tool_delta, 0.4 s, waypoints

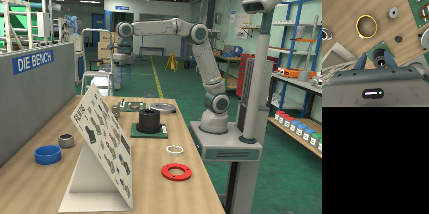R -159 232 1226, 1 100 0, 48 -1 88, 52. Base. Camera 471, 2 28 96, 100 -6 0

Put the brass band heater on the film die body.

R518439576501500560500 B500500500
